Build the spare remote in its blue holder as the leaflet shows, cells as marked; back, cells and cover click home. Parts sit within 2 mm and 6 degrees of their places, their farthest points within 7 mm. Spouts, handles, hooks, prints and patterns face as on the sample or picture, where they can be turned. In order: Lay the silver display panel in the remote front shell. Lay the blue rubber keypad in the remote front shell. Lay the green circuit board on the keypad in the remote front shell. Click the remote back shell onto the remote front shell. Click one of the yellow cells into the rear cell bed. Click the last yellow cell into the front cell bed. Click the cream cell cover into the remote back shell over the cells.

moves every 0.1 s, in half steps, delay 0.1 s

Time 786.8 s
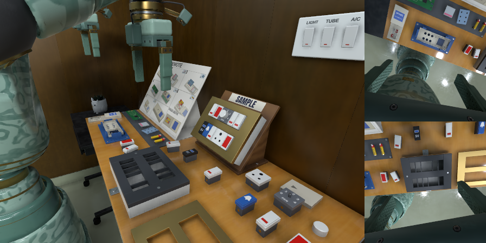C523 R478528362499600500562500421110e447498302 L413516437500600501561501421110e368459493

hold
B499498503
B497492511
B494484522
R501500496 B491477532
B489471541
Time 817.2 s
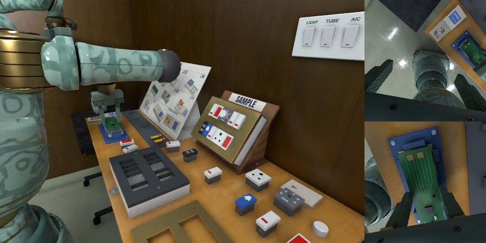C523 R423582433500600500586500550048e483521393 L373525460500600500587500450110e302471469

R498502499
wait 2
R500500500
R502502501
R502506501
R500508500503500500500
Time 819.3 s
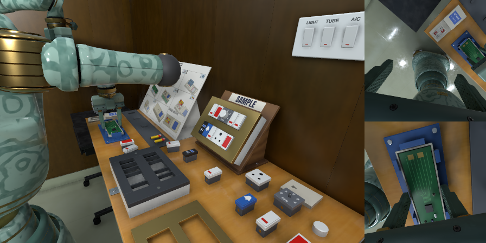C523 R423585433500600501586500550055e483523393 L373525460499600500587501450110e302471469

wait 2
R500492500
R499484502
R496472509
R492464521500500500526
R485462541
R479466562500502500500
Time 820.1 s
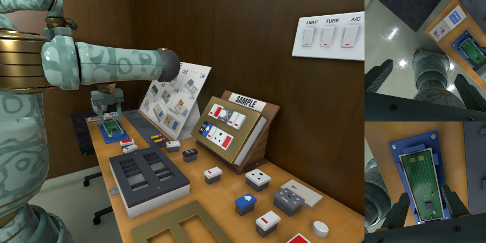C523 R423581434500600501586500550057e482519395 L374525460499600500587501450110e302471469

R473476577498504499500
R471486586500504500500
R469494589500504500500
R469502592500504500500
R470512587502504501500
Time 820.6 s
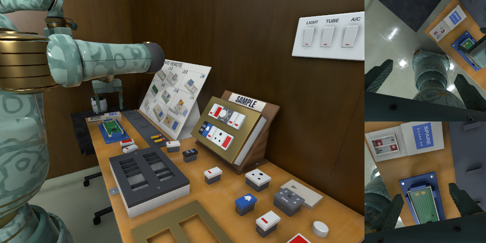C523 R416575456500600499588500548081e469515408 L373525460499600500587501450110e302470469

R473520577503504500500
R480526560
R486528542503502500500
R492524521
R498516509
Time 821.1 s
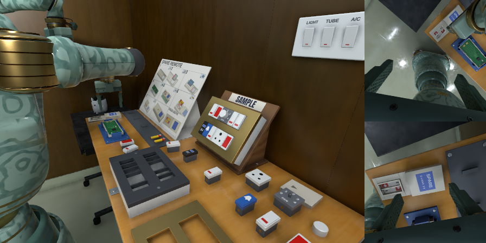C523 R409580475500600499589500545081e452520417 L373525460499600500587501450110e302470469

hold
hold
R501500498500500500500
hold
hold
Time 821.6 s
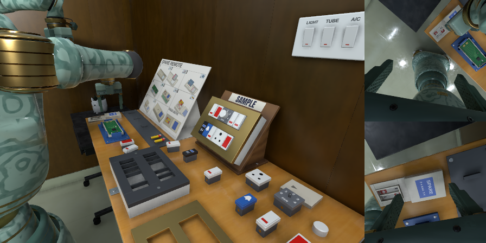C523 R409582476500600500589500545081e451522418 L373525460500600500587501450110e302471469

R498508499
R500518500
R500528500
R500534500
R500526500
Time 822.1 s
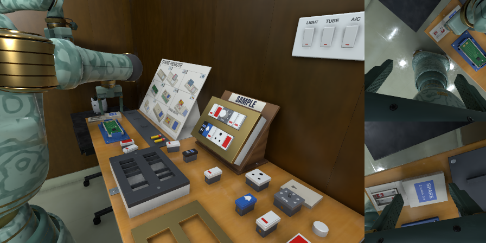C523 R409586476500600500589500545081e451524417 L373525460499600500587501450110e302471469

R501514498
R501506498
hold
hold
R498500499500500500484
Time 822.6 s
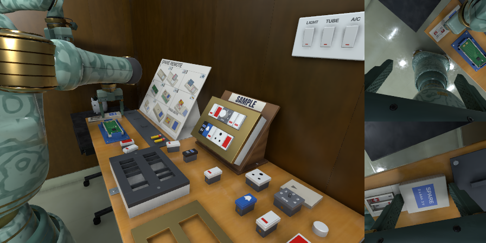C523 R410590476500600500589500545081e450527417 L373525460500600500587501450110e302471469

hold
hold
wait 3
R500490500
R500478500
R501460498
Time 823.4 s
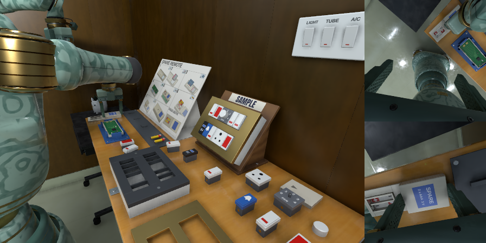C523 R409589476500600500589500545073e450526417 L373525460499600500587501450110e302471469

R500446497500502500500
R500440493500506500500
R504446485500512500500
R509458474500522500500
R513470465500530500500
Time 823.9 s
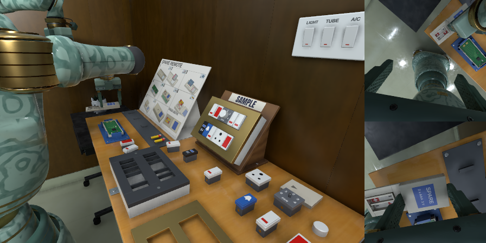C523 R410575474500600500592500539073e453518417 L373525460500600500587500450110e302471469

R514480458497534500500
R515488454497538500500
R516490455499538502500
R517492453499538502500
R516494452499538502500
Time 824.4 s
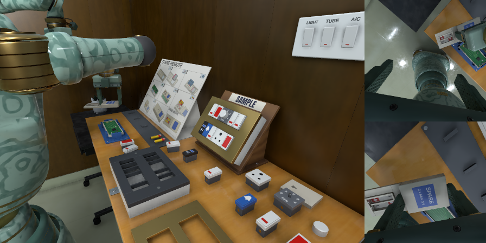C523 R414571463500600500600500506073e464511412 L373525460500600500587500450110e302471469

R516494452498538499500
R515496454498538499500e531486475
R516498455500538500500
R516500455499538502500
R517500453499538502500
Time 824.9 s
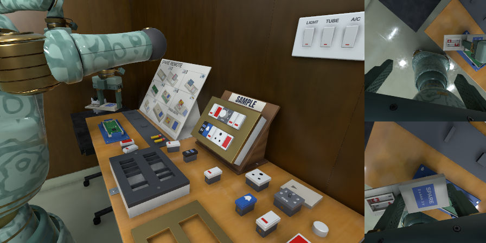C523 R418571451500600500596500474073e473506405 L373525460500600500587500450110e302471469

R516502452500538500500
R517502453500538500500
R517504453497538500500
R516506455497538500500
R516508455500538500500
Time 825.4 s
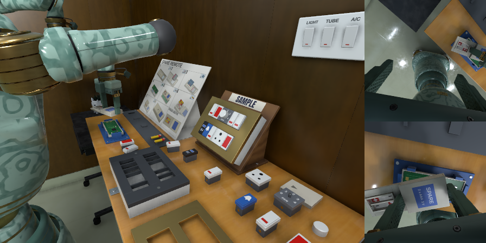C523 R423572437499600500579500438073e480501396 L374525460500600500587500450110e302471469

R516510455500538500500
R514514458500536500500
R513520462500532500500
R509526474500522500500
R505530484497514500500
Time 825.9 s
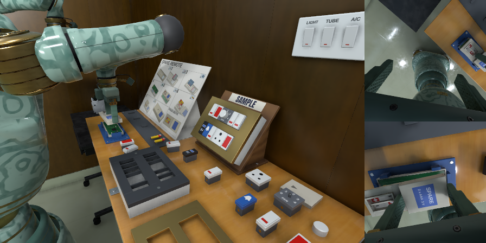C523 R427576426499600500554501416073e485500389 L373525460500600500587500450110e302471469

R502526491
R500518497500502500500
R500508500
hold
hold
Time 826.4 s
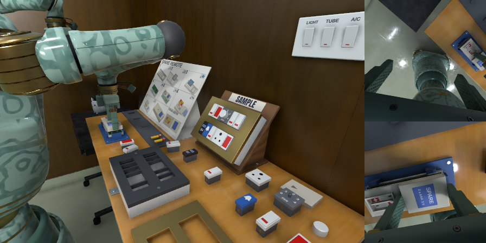C523 R428581425499600499551500414073e486503389 L373525460499600500587501450110e302471469

R498502499501500498500
R500506497
R500510497503500500500
R501514498
R501514498
